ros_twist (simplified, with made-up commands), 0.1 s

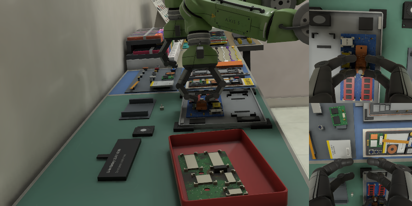R 481 -153 75, 0 0 -100, -100 1 0, 28, tips 19 -22 131, 18 22 131, -18 22 131, -18 -22 130. L 421 75 24, 0 28 -96, 100 -1 0, 17, tips 18 17 131, 18 -16 131, -18 -16 130, -18 17 130. Base. Camera 419 1044 324, 12 -95 -29, -99 -10 -8

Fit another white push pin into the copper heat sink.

right_twist: {linear: {x: 0.000, y: 0.000, z: 0.000}, angular: {x: 0.00, y: 0.00, z: 0.00}}
right_gripper: {position: 0.027}
right_thumb: {thumb_x: 0.000, thumb_y: 0.000, thumb_z: 0.000}
right_index: {index_x: 0.000, index_y: 0.000, index_z: 0.000}
right_middle: {middle_x: 0.000, middle_y: 0.000, middle_z: 0.000}
right_ring: {ring_x: 0.000, ring_y: 0.000, ring_z: 0.000}
left_twist: {linear: {x: 0.000, y: 0.000, z: 0.000}, angular: {x: 0.00, y: 0.00, z: 0.00}}
left_gripper: {position: 0.019}
left_thumb: {thumb_x: 0.000, thumb_y: 0.000, thumb_z: 0.000}
left_index: {index_x: 0.000, index_y: 0.000, index_z: 0.000}
left_middle: {middle_x: 0.000, middle_y: 0.000, middle_z: 0.000}
left_ring: {ring_x: 0.000, ring_y: 0.000, ring_z: 0.000}
cmd_vel: {linear: {x: 0.000, y: 0.000}, angular: {z: 0.00}}
